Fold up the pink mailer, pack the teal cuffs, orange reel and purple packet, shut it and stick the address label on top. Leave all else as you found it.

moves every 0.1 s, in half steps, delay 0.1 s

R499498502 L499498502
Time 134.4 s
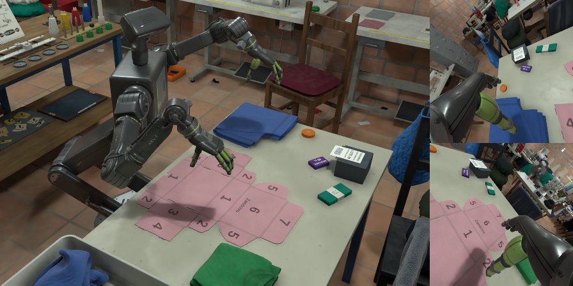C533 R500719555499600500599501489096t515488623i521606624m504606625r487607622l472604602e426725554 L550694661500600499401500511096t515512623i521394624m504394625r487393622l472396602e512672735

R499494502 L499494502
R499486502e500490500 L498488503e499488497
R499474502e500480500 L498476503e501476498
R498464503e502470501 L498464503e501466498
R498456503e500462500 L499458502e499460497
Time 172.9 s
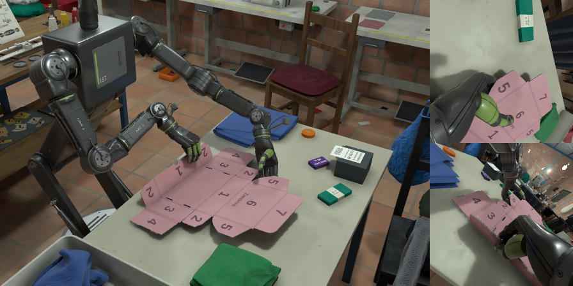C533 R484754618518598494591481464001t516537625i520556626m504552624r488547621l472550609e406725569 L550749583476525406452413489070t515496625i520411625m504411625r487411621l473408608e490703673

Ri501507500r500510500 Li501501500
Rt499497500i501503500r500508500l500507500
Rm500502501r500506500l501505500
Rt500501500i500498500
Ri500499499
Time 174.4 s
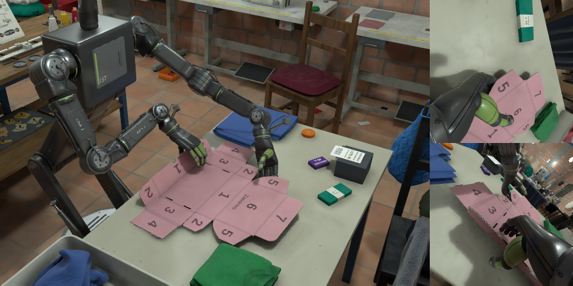C533 R483755615512599497592487462066t515506625i521587626m504587625r488587622l472590609e405725568 L550749583476525406452413489070t515496625i521411625m504411625r487411621l473408608e490703673

R499506486504502509500
R499504486504502509500
R497504485507502508500 Li500501500
R497506485507502508500
R497506485505502507500
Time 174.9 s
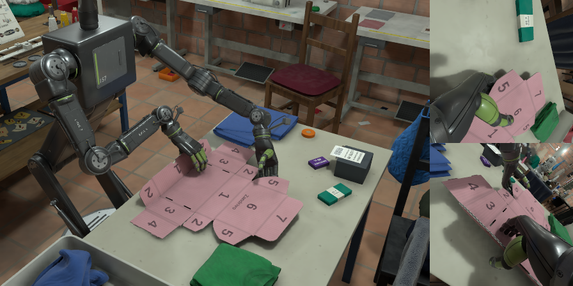C533 R483757612504600501592497460066t515506625i521587626m504587625r488587622l472590609e405724566 L550749583476525406452413489070t515496625i521410625m504411625r487411621l473408608e490703673

R498504487503502506500
R499504490503502506500
R499504490503502506500
R499502490503502506500
R498504492t499498500i500502500m500502500r500503500l500502499
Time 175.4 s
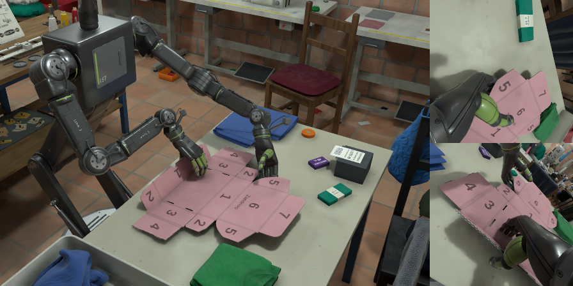C533 R483759609497600505591505459066t515506625i521587626m504588625r488587622l472590609e405724565 L550749583476525406451413489070t515496625i521411625m504411625r487411621l473408608e490703673

R499516495
R499528497r500502500l500501500
R498532499502500501500m501502500l500501500
R497536498m501504501
R497536498i500503500 L501496498i501502500
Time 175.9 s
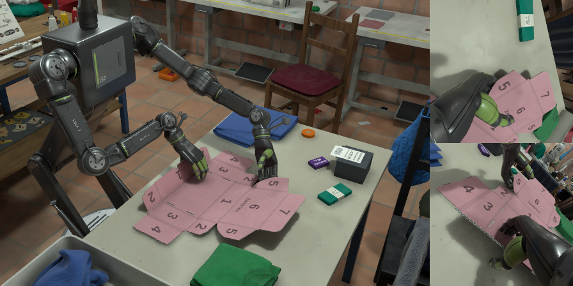C533 R484762608498600506591504458067t514504625i520587625m503586624r488590622l472592608e404724565 L549749583476525406451413489071t515496625i521409625m504411625r487411621l473408608e490703673

Rt501500500i501504500m501506502 Li501503500
Ri501505500m501507502 L504500498500502500500
Ri501506500m501508502 Li500504500
Ri501507500m502509502 L501498498
Rt500501499i501508500m502510502
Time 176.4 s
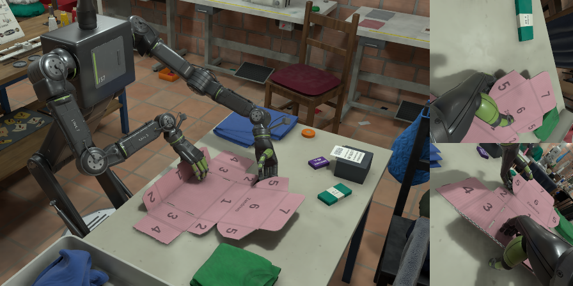C533 R484762607501600505591502458067t515504625i520586625m503585624r488590622l472591609e404724565 L549749583475525406451413490070t515496625i521410625m504410625r487411621l473408608e490702672

Rm502511502
Ri501509500m502512503 L502500497
Ri501510500 L497498482
Rt500500501m502513503 L490494469499504497500t500496500m500505500r500506500l500506501
Ri501511500m502514503 L488488477499514490500i500503501
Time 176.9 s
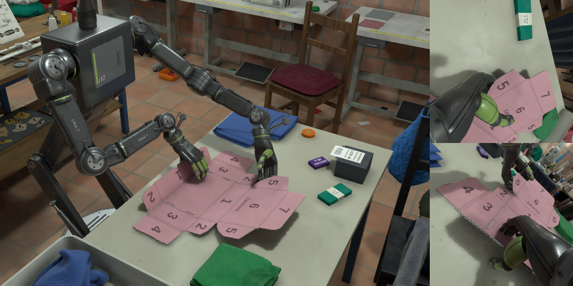C533 R484762607501600505591501458067t515505624i521587625m504587624r488590622l472591609e403724565 L549748581475525406451413490070t515496625i521410625m504410625r487411621l473409608e490702671

L487484495501520482500t500496500i500502501m501500500r500501500e505498515
Ri501508499m502513503 L484478507501526478500t500496500m500498500r500499500e508498530
Ri501505499 L484474512501528475500i500504500m500502500r500501500l500502500
Ri500503500m501509503 L484474516501530475500t501489499i500510500m500506499
Rt500505500i499497501m500500502r500496500l500497501 L483474518499530474500t501485499i500512500m500507500r500503500
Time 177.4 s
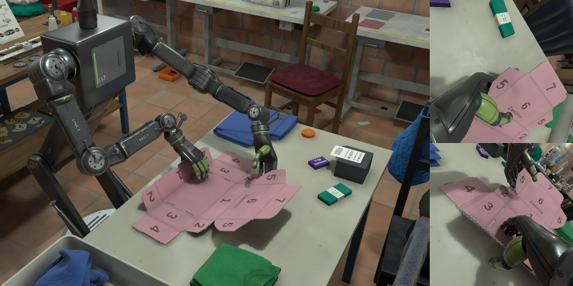C533 R485762607500600504591501458072t515504625i522597625m504587624r488590622l472591609e404724565 L545744582462531413435424502063t515489625i521411625m504412625r487413621l473416609e491702675

Rt500510500i499493501m500498501 L482476520496528475500t501479497i500514500m500507499r500504500
Rt500511500i499492501m500498502 L479474520496528475500
Rt500507500i500492501m501498502r500497500l500498500 L476472521496530475500t499511501i500503500m500503500r500504500l500501500
Rt500503500m501497502r500496500l500497499 L474474522493530475500t499517502r500502500
Rt500499500m501497502r500496500l500497499 L473474523492528474500
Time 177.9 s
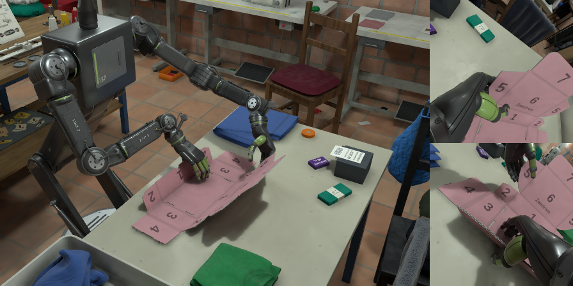C533 R485762607501600505591501458061t515514625i521596625m503584623r488585622l473585610e404724565 L539737587448540425422442523043t515477624i521419626m504419625r488419621l473417609e492703684

Rt500498500i500493500 L471474527490526473500t500500501i500501500m500500501r500505500l500505500
Rt500497500i500494500 L465476528488524472500t500492500i500503500m500501500
L461480531486522471500t501486498i500506499m500503499r500501500
Rt500498500 L458482533484520472500t501486497i500508499m500504499r500502500
Ri500495501m501499502 L455486534482516471500t500505500i500499500m500505500r501500500
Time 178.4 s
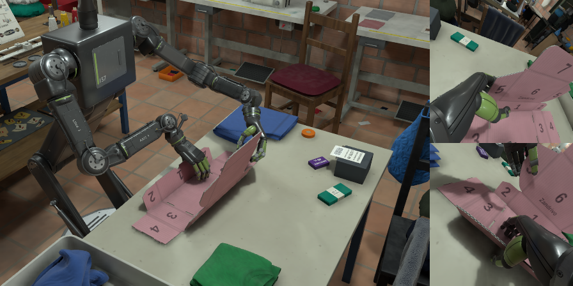C533 R485762607501600505591501458063t515511625i521595625m503583623r488582622l473583609e404724565 L530732595443547433418467547039t516474623i521420625m504420625r487421622l473422609e489706696

Rt500499500 L451492537480510470500i500504500m500505500r500503500
Rt500499500 L447498536479506469500e458522573
Re501500498 L444504537479502467500m500505500r500503500e450522571
L444510537479500469500t500501500i500501500m500501500r500501500l500504500e443524564
L445518535479500469500t500495500i500501500m500501500r500501500e434528554
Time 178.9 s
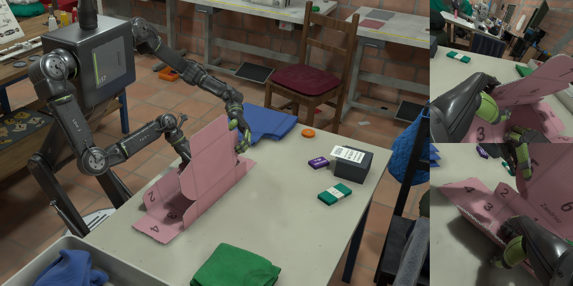C533 R485763607501600504591501458065t515510625i521596625m504584623r488582622l473583609e404724565 L517731605453550427417502555042t515481624i521424625m504423626r487423622l473422609e479712714

L446526534479502469500t501490499i500504500m500502499r500502500
L448532530479502469500t501484497i500507499m500505499
L454536529480500470500t501485497i500508499m500505499r500503499
L464532523483498477500t499507501i500500501m500503500r500504500l500499500
L478522515489500482500t499509502m501500500r500501500l500504500
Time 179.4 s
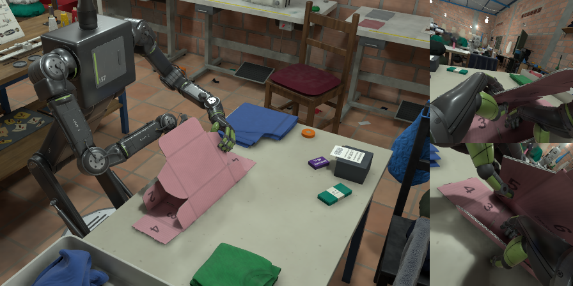C533 R485763607501600504591501458065t515510625i522596625m504584623r488582622l473583609e404724564 L505738613465547419421533553023t516466622i521430625m504426625r487424622l473426609e458722724

L506500497t499504501i500499500m501500500
Rt500495500m500505502r500508500l500508499 L536478477502502504500t500493499i500504499m500502500r500502499
L561466461510502515500t501484496i500509498m500505499r500503499
L572462456517500523500t502479493i499512497m500506498r500503499l500501500
R487530502 L572468456519500527500t502486496i499508498r500502500
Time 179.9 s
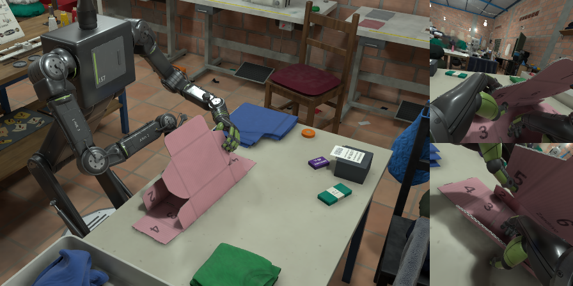C533 R485763607501600505591501458070t515506625i521597625m503585623r488589622l472591608e404724565 L511736609465547419422533553016t516463621i521434624m504430625r487427621l472430609e459724719

L565480459521500531500t500496499m500503499l500504500
L561492461523500532500t499502502i500502500m500502501
Rt500501500 L562498464523498532500t499503502r500501500
L567504472521500531500l500502500
Rt500507500i500492501m501496502r500492500l500494501 L572508486521500528500t500502501i500501500m500501500l500503500
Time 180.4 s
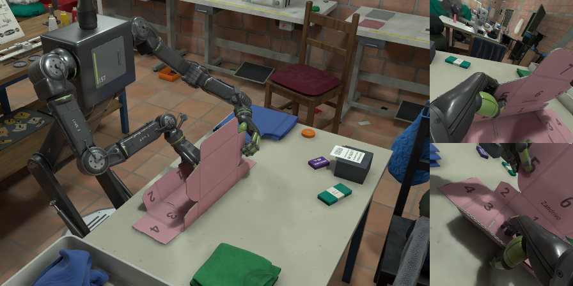C533 R485763607501600505591501458071t515505625i521597625m503585623r488590622l473591608e404724565 L528732599451549428417499556005t516457620i520439623m504434624r487429621l472434609e482712707

R484522500t501516499i499487501m501493502l500492501 L578510517518500522500t499504502i500499501
R480512498t501526497i499481501m501491502 L580510546513500514500t499508502i500498501l500497500
R480502495t502528495i499479501m500489501 L564508553507500508500t499513503i501496501m500500501r500505501
R480494495503502511500 L541502542t500515502i501491501m500495501r500500501l500492500
R481486493t501513496i500482498m500489499r500492500l500492500 L510496527504500498500t500523502i500481501m500486501r500488500l500483500
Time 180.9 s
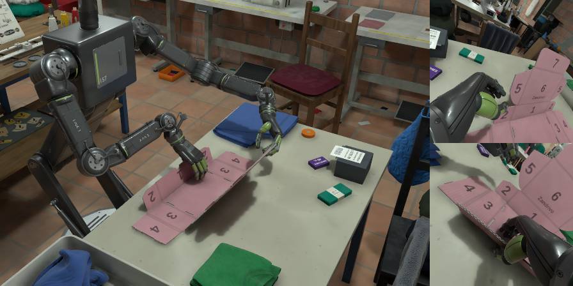C533 R483762606498600505591504458030t517534621i521582626m504576624r488582622l473583609e404724564 L547735607442548434419479555018t515468624i521436625m504434625r487431622l472432609e492703694

R484480491502500501500t500509497i500486497m500488499r500487500l500488500 L488492516504500493500t500530500i500473500m500473500r500474500l498475498
R486476485t500510496i500488497m500488498r500488500l500489500 L475490516503500490500t500526500i500476500m500476500r500477500l500478497
R485480482499498497500t500510497i500491498m500491499r500491500l500492500 L470490520504500489500i500485500m500484500r500485499e490502550
R488488489499498497500t500506498m500494499r500494500l500494500 L479492513i500494500l501495498
Rt500504500m500495500r500495500l500495500 Lm500498500
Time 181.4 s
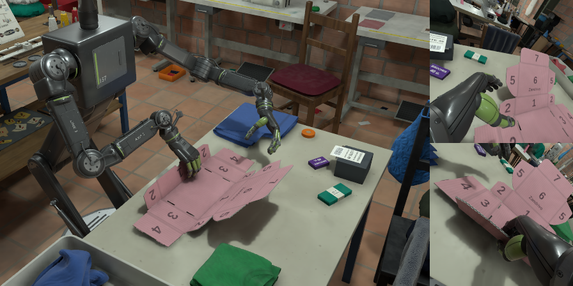C533 R480758603497600506591505458002t517546618i521564623m504562623r488568622l472570609e401723560 L545734612446554436418482555081t515501625i521405626m504405626r487405622l472404607e490703702

R498500499t500502501i500497500r500495500l500495500 L498498499l500498499
R498498499t500498502i500500501m500497500 L498498499
R498498499t499495502i500502501r500497500l500497500
R498500499t499494502i500502501m500498500r500497500l500497500 L498498499
R493500492499500497500t499494503i500502501 L489494507503498495500
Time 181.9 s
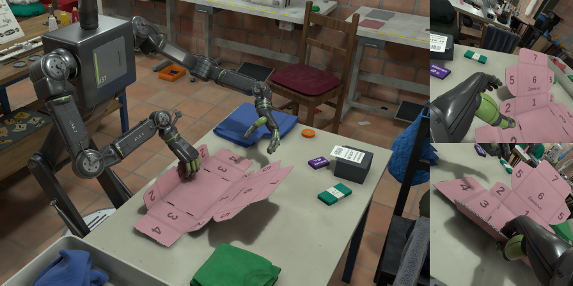C533 R479757603498600506591504458005t516542621i521564624m504560624r488561622l472562609e401723560 L544734613446554436418483555084t515503624i521403626m504404626r487402621l472402606e490702704

R487498483498498492500t499491502i500502501m500505501r500506500l500506500 L473488519504500489500
R480496475497494489500t499489502i500500501m500506501 L458484529506502485500
R478498474497494489500 L455482530507502483500
R484500479498496492500 L466488520504500489500
L484494507
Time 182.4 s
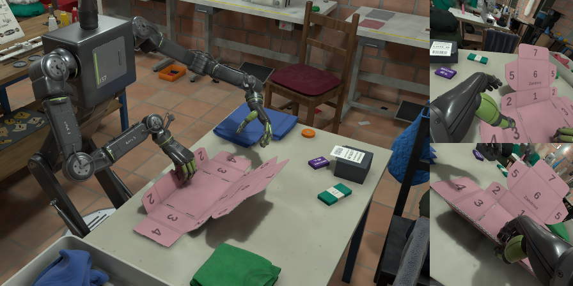C533 R476757598505600503592497461021t515529624i521565626m504565625r488566622l472568609e394723555 L537731619453563439416490554084t515503624i521403626m504404626r487402621l472402606e487701715

hold
L500498500500502500500
hold
hold
hold
R494498499 L495496501501500498500
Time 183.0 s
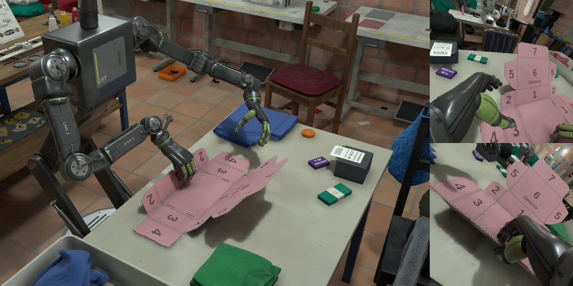C533 R476757597506600503592496462022t515528624i521565626m504565625r488566622l472568609e393723554 L536731619453564439417490555084t515503624i521403626m504404626r487402621l472402606e486701717

R488498489500498496500 L480492511504500493500
R482498478499496490500 L464488523505500487500
R479498476497496489500 L453488526506500485500
R477502475497494489500 L450488527508502486500
R480502475497494489500 L450492522507502488500
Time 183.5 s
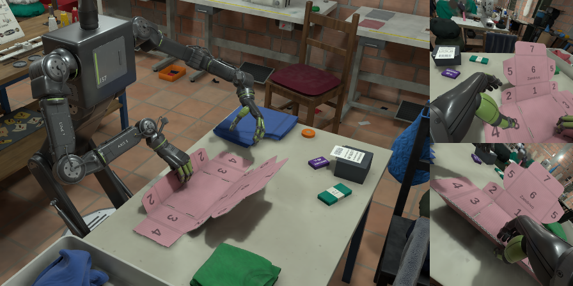C533 R474757594510599503593492463022t515528624i521565626m504565625r488566622l472568609e387722550 L531730623457568441416494554084t515503624i521403626m504404626r487402621l472402606e484699725

R483502474499496490500t500504500i500496500m500496500r500496500l500496500 L451496518507500488500
R489502480t501506499i500496499m500498499 L450500515508500491500
R494506487500498500500t500505500i500495500m500495500r500495500l501495500 L448504514508500493500
R500506493501498505500t500504500i500495500m500495500r500494500l501494500 L447506511508500493500
R504502493502498508500r500494500l500495500 L449508508508500493500
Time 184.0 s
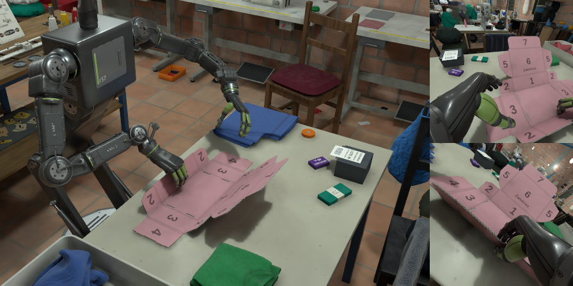C533 R470758589517598502593484467015t515532624i521562625m504562625r488562622l472564609e379720546 L519729628465577446416500554084t515503624i521403626m504404626r487402621l472402606e479694736

R507500495504500509500t500503500i500494500m500495500r500494500l500495500 L450510506507500495500
R506498497504500509500t500499500i500495500m500495500r500494500l500495500 L453510505506500497500
R501498498i500494500m500495500r500495499l500495500 L460506505506498497500
R498498499501500503500t500501500i500498500m500499500r500495499l500494500 L466504503506498497500
Rt501514496i500494497m500498498 L471504502504500498500
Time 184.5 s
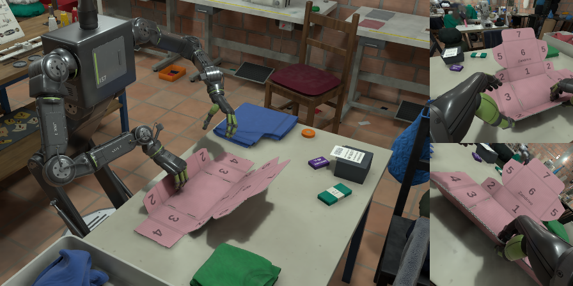C533 R471759587510599504594492468005t515534624i521554626m504554625r488552622l472555609e383719545 L505732631470582452415500553084t515503624i521403626m504404626r487402621l472402606e476693740

Rt502525491i499489495m501496497r500498500 L478506501502500497500
R498494511499498497500t503528487i499484492m501494496 L488524500
R497492521499496497500t503524489 L494546499
R496502523t502524489i497481492m500494498r500499500l500499500e509502505 L498568499
R498516515499498502500r501497498e506502506 L498580499
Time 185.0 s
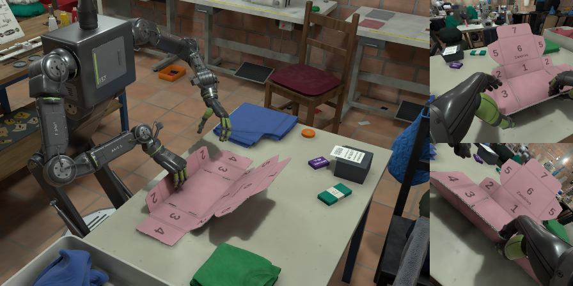C533 R471759590510599504595492469000t517540623i525554626m505551623r488549621l472551609e383720546 L501739631472584454415501553084t515503624i521403626m504404626r487402621l472402606e473696740

R499522506r501495498e500504504 L497570501
R496528502501498503500t501526488i494485493 L497552501
R496528502t502527488i494487494m500496498r500498499 L500532500
L502520497t494489502
R498526499 Lt491487503
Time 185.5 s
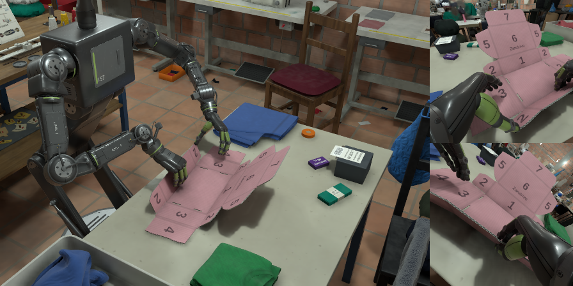C533 R471760592511599504595490470000t516538623i522551625m504551623r488548621l472550609e384720547 L500752632470583454416500553094t522512623i521403626m504404626r487402621l472402606e470701738

Rt504527488i500485493 Lt489485503
L500512496t488483503
L500498496t487481502
Ri493488494 L499482497t487479502
L494470503499498495500t489479502
